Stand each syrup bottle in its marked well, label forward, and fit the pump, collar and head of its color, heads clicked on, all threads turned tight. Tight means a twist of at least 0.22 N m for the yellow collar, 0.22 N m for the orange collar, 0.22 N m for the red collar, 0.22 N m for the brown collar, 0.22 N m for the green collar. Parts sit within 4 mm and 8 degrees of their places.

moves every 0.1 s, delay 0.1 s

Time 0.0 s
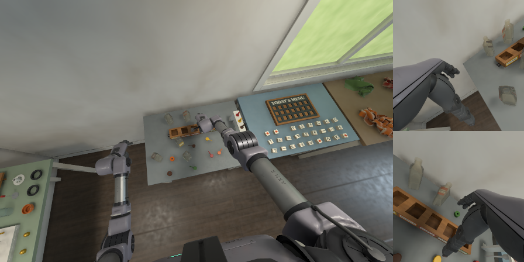C569 R505728353500600500480500598096t515488623i526605624m505606625r484606622l460602603e543620284 L397705294500600500521500402096t515512623i526395624m505394625r484394622l460398603e431650196

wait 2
Lr501511501l500502501
Lr504542494l505524507
Lr505563467l511553495
Lr503550447l512560467
Lr501521458l507538454
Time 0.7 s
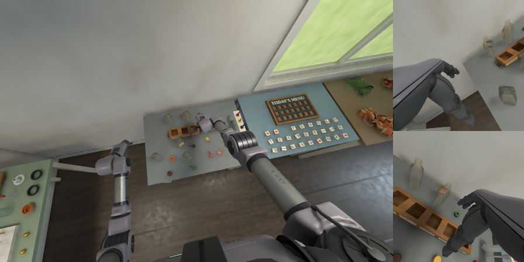C569 R505728353500600500480500598096t515488623i526605624m505606625r484606622l460602603e543620284 L397705294500600500521500402096t515512623i526395624m505394625r489451602l469440606e431650196

Lr500503480l501510466
Lr500501493l499498485
Lr500500495l500499494
hold
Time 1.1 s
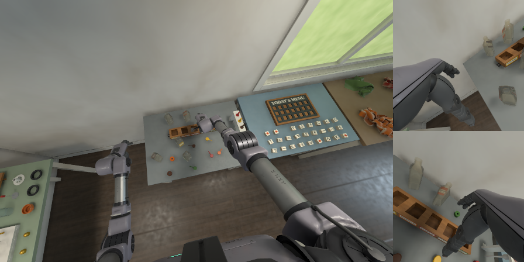C569 R505728353500600500480500598096t515488623i526605624m505606625r484606622l460602603e543620284 L397705294500600500521500402096t515512623i526395624m505394625r489461569l473462562e431650196

R503501502502501500500
R507502505504501500500 Ll500500499
R512502509506502501500
R517503512509503502500
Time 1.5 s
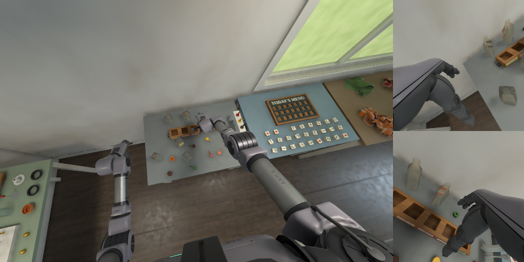C569 R507729354500600504481496598096t515488623i526605624m505606625r484606622l460602603e545622282 L397705294500600500521500402096t515512623i526395624m505394625r489460567l473463560e431650196

R522503513511503502500e512516488
R526502513514503503500e514518486
R528499515515502504500e516520482
R531498512517500504500e519525476
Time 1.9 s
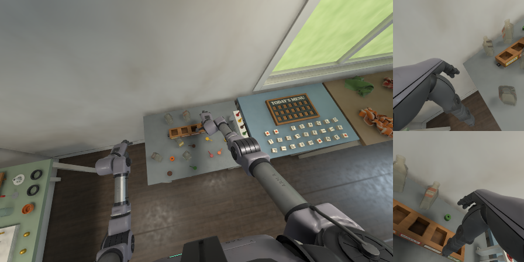C569 R516729361497598521485479597096t515488623i526605624m505606625r484606622l460602603e550629277 L397705295500600500521500402096t515512623i526395624m505394625r489460567l473463560e431650196

R532496508517498505500e521526473
R533492503517496505500e524526469
R533490497516493506500e526525465
R531488490514490506500e526523463
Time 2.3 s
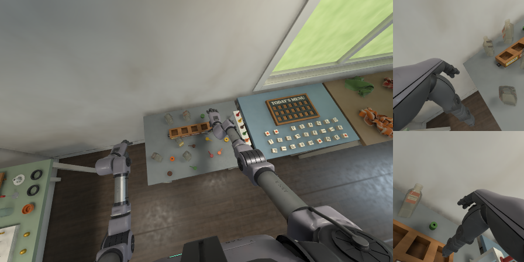C569 R529727365489590542484456589096t515488623i526605624m505606625r484606622l460602603e560639265 L397705294500600500521500402096t515512623i526395624m505394625r489460567l473463560e431650196

R529487482510487505500e528521460
R528487473507484504500e529519457
R525487465503482502500e531516455
R525488459499482500500
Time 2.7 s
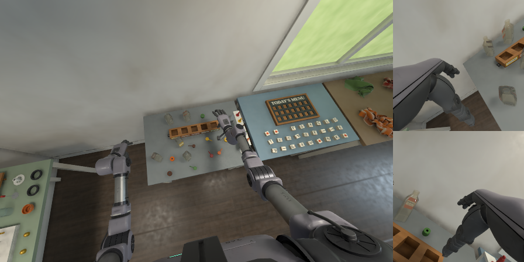C569 R540722357474583550471444577096t515488623i526605624m505606625r484606622l460602603e572647248 L397705295500600500521500402096t515512623i526395624m505394625r489460567l473463560e431650196

R523488456495483498500
R524488452491484496500
R524488451488487494500
R524488452487490492500
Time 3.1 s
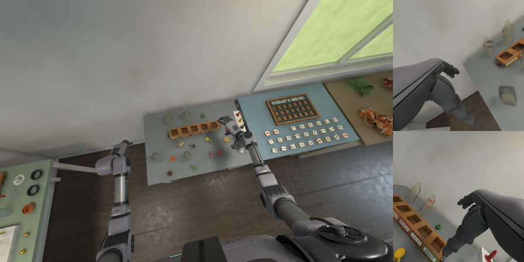C569 R550717337467588535450453573096t515488623i526605624m505606625r484606622l460602603e584649230 L397705294500600500520500402096t515512623i526395624m505394625r489460567l473463560e431650196

R524487454487492490500
R525485456487495489500
R523483460488498489500
R521482465489500489500
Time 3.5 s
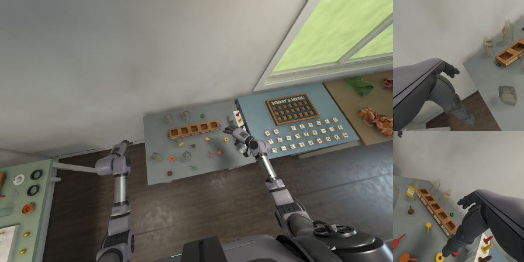C569 R560711317478596515438474574096t515488623i526605624m505606625r484606622l460602603e594646215 L397705294500600500520500402096t515512623i526395624m505394625r489460567l473463560e431650196

R519482470491501489500
R516482474493503490500
R514483478494503492500
R511485483496503493500
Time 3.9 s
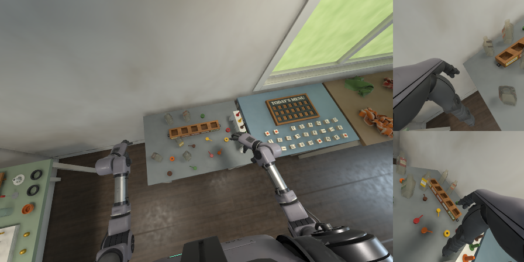C569 R568704305493600504438493578096t515488623i526605624m505606625r484606622l460602603e601642206 L397705294500600500521500402096t515512623i526395624m505394625r489460567l473463560e431650196

R508488489497503495500
R504493492498502497500
R503496496499501498500
hold
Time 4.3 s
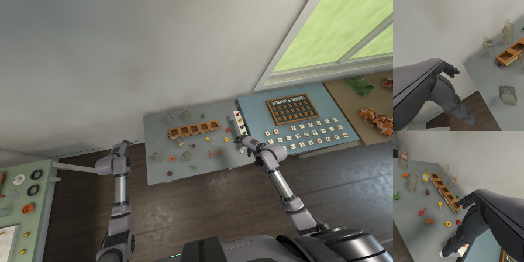C569 R572700300499600500440500580096t515488623i526605624m505606625r484606622l460602603e603641203 L397705294500600500521500402096t515512623i526395624m505394625r489460567l473463560e431650196

hold
hold
R499492501 Lt500497501i500503501m500503500
R499482501 Lt500494501i499506501m500507500
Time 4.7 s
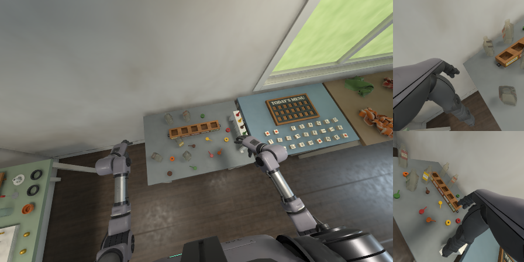C569 R572699300500600500440500580096t515488623i526605624m505606625r484606622l460602603e604640203 L397705294500600500521500402096t515512623i526395625m505394625r489460567l473463560e431650196

R500471500 Lt500491501i499509501m500510500
R500463500 Li500505500m500505500
R500459500 Lt500495500i500504500m500505500
R500459500 Lt500494501r500500499
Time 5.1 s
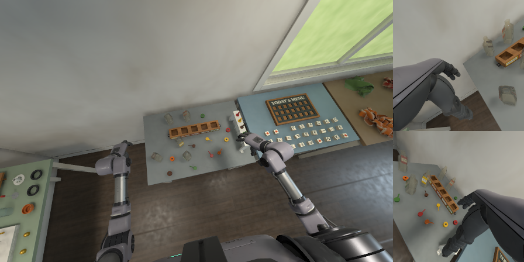C569 R572685300500600500440500580096t515488623i526605624m505606625r484606622l460602603e613634205 L397705294500600500521500402084t515502624i525404626m505403625r489460567l473463560e431650196

R500468500 Lt500480501i499509501m500511500r500500497l500500498
R500479501 Lt499500500i500501500m500501500r500500499l500499500
R500490500 Lt500505499r500500501l500500501
Ll500500501
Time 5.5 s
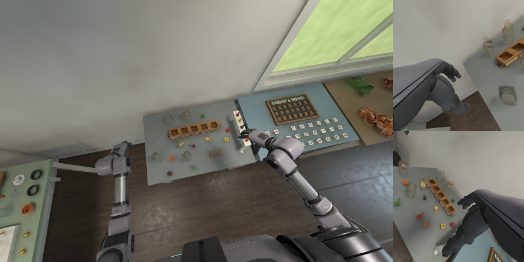C569 R572675300500600500440500580096t515488623i526605624m505606625r484606622l460602603e622627208 L397705294500600500521500402075t515497625i525407626m505407625r489460565l473462559e431650196

hold
hold
B502498499
B507493495
B515484490
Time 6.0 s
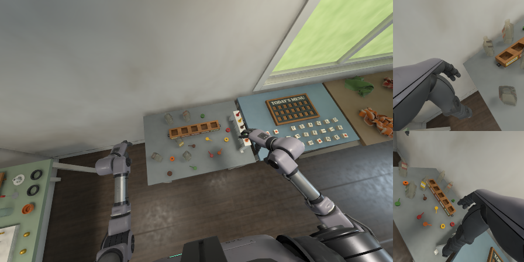C569 R572675300500600500440500580096t515488623i526605624m505606625r484606622l460602603e623627209 L398705295500600500520500402080t515500624i525406626m505406625r489460566l473462560e432650197

B523475485
B530468481
B536461476
B541456473
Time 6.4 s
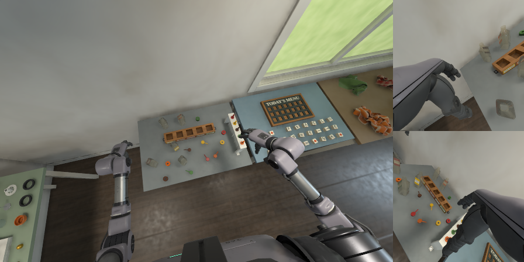C569 R581674305500600500442500581096t515488623i526605624m505606625r484606622l460602603e631626213 L406704302500600500519500402080t515500624i525406626m505406625r489460566l473462560e440649206

B545451470
B548448469
B547448469
B547449469
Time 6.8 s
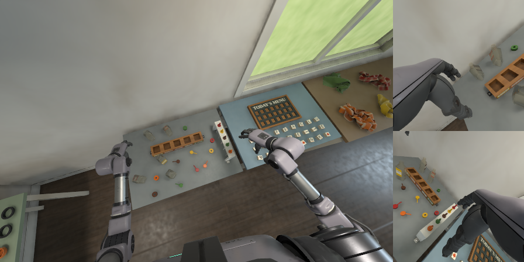C568 R574673304500600500443500582096t515488623i526605624m505606625r484606622l460602603e624626212 L399704304500600500518500402080t515500624i525406626m505406625r489460566l473462560e432649208

B544452470
B541456473
B537460475
B532466479
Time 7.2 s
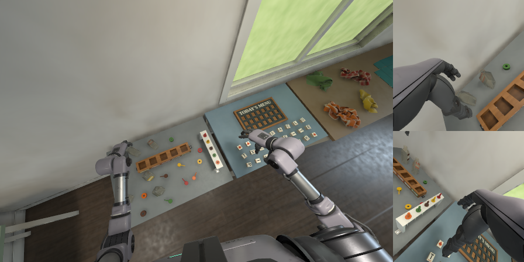C569 R574674301500600500442500582096t515488623i526605624m505606625r484606622l460602603e623627208 L399705300500600500518500402080t515500624i525406626m505406625r489460566l473462560e432650203

B525474484
B517482489
B509490494
hold
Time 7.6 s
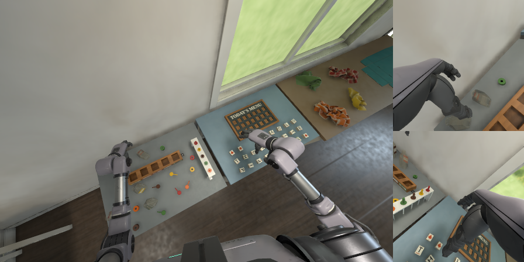C568 R577676300500600500441500581096t515488623i526605624m505606625r484606622l460602603e626628207 L402706296500600500520500402080t515500624i525406626m505406625r489460566l473462560e435651197

hold
hold
hold
hold
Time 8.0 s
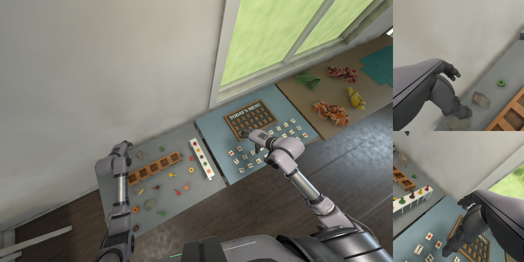C569 R571672302500600500441500581096t515488623i526605624m505606625r484606622l460602603e620624209 L396702298500600500520500402080t515500624i525406626m505406625r489460566l473462560e429647199

hold
R500502500 L500502500
R500508500e500508500 L500508500e500508500
R500517500e501516500 L500516500e500517500
R500524500e499523500 L500524500e500523500
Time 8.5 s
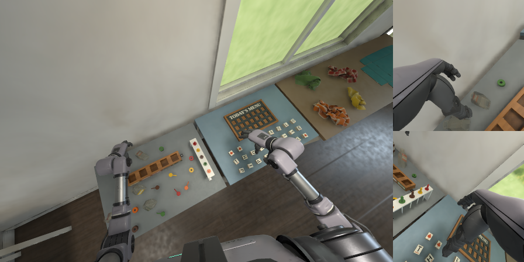C569 R571675302500600500441500581096t515488623i526605624m505606625r484606622l460602603e620627209 L396705298500600500520500402080t515500624i525406626m505406625r489460566l473462560e429650199

R500528500e495527498 L500528500e501523501
R500525500e496525499 L500525500e501522501
R500524500e498523499 L500523500e501522500
R500520500e501520500 L500520500e500521500
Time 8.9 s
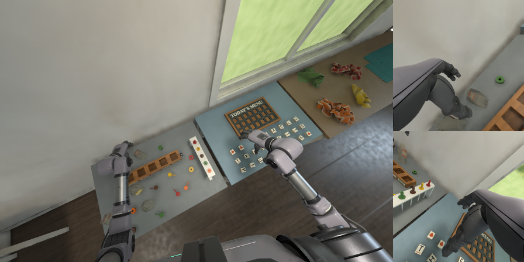C568 R576677301500600500440500580096t515488623i526605624m505606625r484606622l460602603e624629209 L401707296500600500521500402080t515500624i525406626m505406625r489460566l473462560e435651197

R500521500e501521500 L500521500e500522500
R500520500e501521500 L500521500e500522500
R500521500e501521501 L500521500e500522500
R500517500e505518502 L500517500e499522499
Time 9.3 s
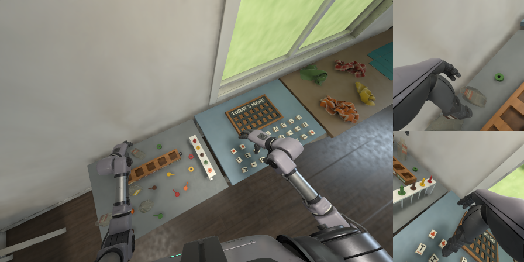C569 R572678298500600500441500580096t515488623i526605624m505606625r484606622l460602603e621631205 L398709293500600500520500402080t515500624i525406626m505406625r489460566l473462560e431652194

R500508500e506509503 L500509500e498515499
L500502500
R500500500
hold
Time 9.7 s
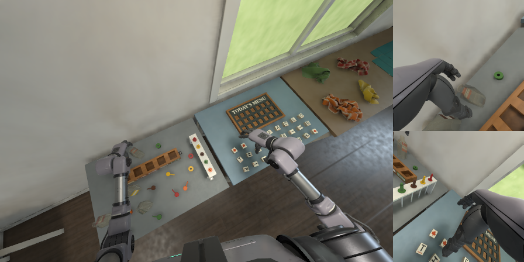C568 R571675301500600500440500580096t515488623i526605624m505606625r484606622l460602603e621628209 L396706296500600500520500402080t515500624i525406626m505406625r489460566l473462560e429651197

hold
L500499492500504500500
L500498481500508500500
L498497461500516500500
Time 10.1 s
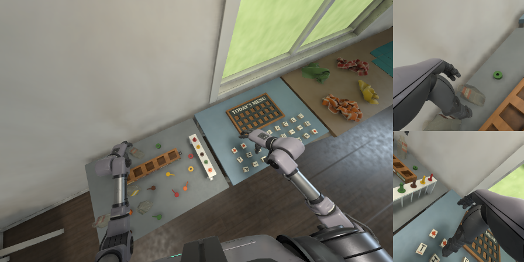C568 R571676301500600500440500580096t515488623i526605624m505606625r484606622l460602603e621628209 L396706292500600500515500401080t515500624i525406626m505406625r489460566l473462560e427651193

L498496447500522500500
L498495439500526500500
L498495438500527499500
L498496438500527499500
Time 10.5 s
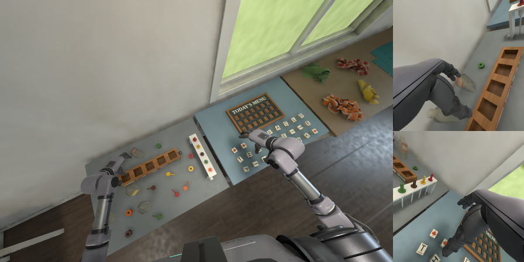C568 R571676301500600500440500580096t515488623i526605624m505606625r484606622l460602603e621628209 L395704270499600500482500402080t515500624i525406626m505406625r489460566l473462560e410639170

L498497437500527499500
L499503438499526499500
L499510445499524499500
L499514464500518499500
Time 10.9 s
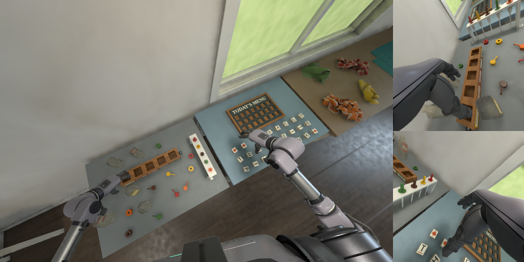C569 R571676301500600500440500580096t515488623i526605624m505606625r484606622l460602603e621628209 L395705245499600500448500415080t515500624i525406626m505406625r489460566l473462560e391615157

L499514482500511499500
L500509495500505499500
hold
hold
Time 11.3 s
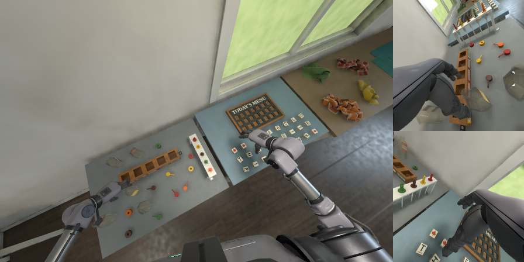C568 R571676301500600500440500580096t515488623i526605624m505606625r484606622l460602603e621628209 L395709241500600501439501421080t515500624i525406626m505406625r489460566l473462560e390614157

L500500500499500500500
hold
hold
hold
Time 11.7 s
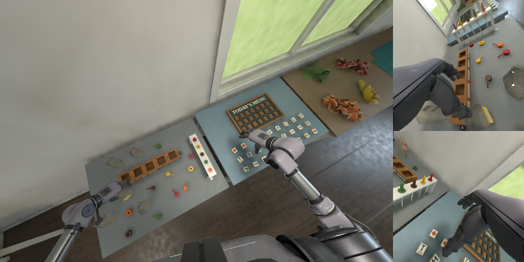C568 R571676301500600500440500580096t515488623i526605624m505606625r484606622l460602603e621628209 L395709241500600500439500421080t515500624i525406626m505406625r489460566l473462560e390614157

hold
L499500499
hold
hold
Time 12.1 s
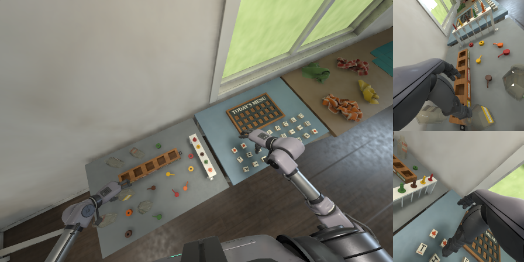C568 R571676301500600500440500580096t515488623i526605624m505606625r484606622l460602603e621628209 L394709240500600500439500421080t515500624i525406626m505406625r489460566l473462560e390614157

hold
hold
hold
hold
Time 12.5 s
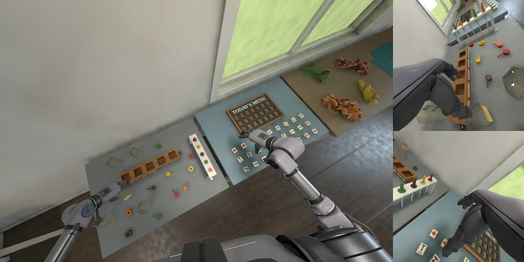C568 R571676301500600500440500580096t515488623i526605624m505606625r484606622l460602603e621628209 L394709240500600500439500421080t515500624i525406626m505406625r489460566l473462560e390614157

hold
hold
L495496497
L488493493500501500500
L477492486500502500500
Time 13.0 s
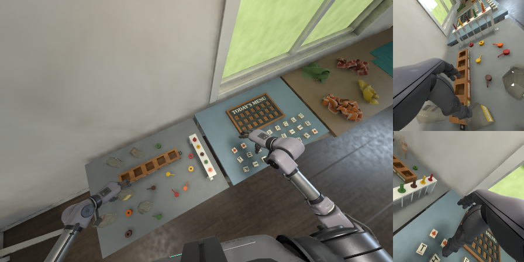C568 R571676301500600500440500580096t515488623i526605624m505606625r484606622l460602603e621628209 L393708239500600500439500421080t515500624i525406626m505406625r489460566l473462560e386610158

L471496483500502500500
L477503487
L491509495500501500500
L501508499
